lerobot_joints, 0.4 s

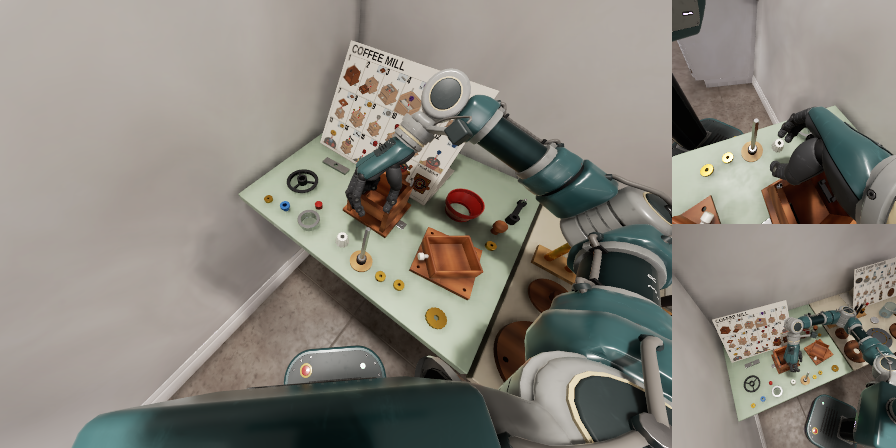R joints 69 54 -60 108 118 -86 -30, 400 -107 142, -34 0 -94, -1 100 0, 39, tips 15 20 124, 23 74 125, 6 74 125, -10 40 66, -21 39 60. Torso joints 569. Base. Camera 122 -10 517, 54 -3 -84, -7 -100 0
{"j1.pos": 68.5, "j2.pos": 53.8, "j3.pos": -60.1, "j4.pos": 107.7, "j5.pos": 118.3, "j6.pos": -86.3, "j7.pos": -30.3, "grip.pos": 40, "thumb_x.pos": 14.6, "thumb_y.pos": 19.9, "thumb_z.pos": 124.3, "index_x.pos": 23.4, "index_y.pos": 73.6, "index_z.pos": 125.1, "middle_x.pos": 6.4, "middle_y.pos": 73.6, "middle_z.pos": 125.5, "ring_x.pos": -9.9, "ring_y.pos": 40.4, "ring_z.pos": 66.3, "little_x.pos": -21.4, "little_y.pos": 39.1, "little_z.pos": 59.7, "t1.pos": 568.9, "forward.pos": 0.0, "left.pos": 0.0, "turn_left.pos": 0.0}

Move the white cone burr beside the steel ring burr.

{"j1.pos": 68.5, "j2.pos": 38.4, "j3.pos": -64.6, "j4.pos": 98.7, "j5.pos": 116.2, "j6.pos": -96.7, "j7.pos": -45.6, "grip.pos": 40, "thumb_x.pos": 14.5, "thumb_y.pos": 19.8, "thumb_z.pos": 124.5, "index_x.pos": 23.4, "index_y.pos": 73.8, "index_z.pos": 125.1, "middle_x.pos": 6.4, "middle_y.pos": 73.5, "middle_z.pos": 124.8, "ring_x.pos": -10.0, "ring_y.pos": 40.5, "ring_z.pos": 65.7, "little_x.pos": -21.5, "little_y.pos": 39.2, "little_z.pos": 59.4, "t1.pos": 568.9, "forward.pos": -0.1, "left.pos": -0.1, "turn_left.pos": 0.0}
